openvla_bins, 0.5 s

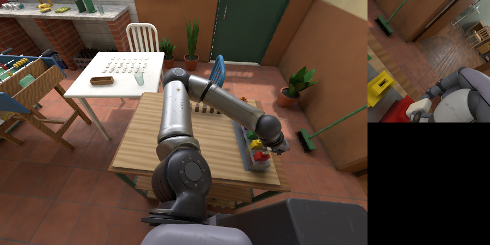R 334 108 538, 1 59 81, 100 1 -2, 9, tips 13 24 104, 13 53 106, 6 38 52, -8 35 47. Base. Head -85 52. Camera 1419, 0 -61 -79

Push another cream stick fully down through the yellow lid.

109 75 124 127 106 101 48 128 125 128 128 133 128 128 126 134 128 127 133 128 128 128 128 128
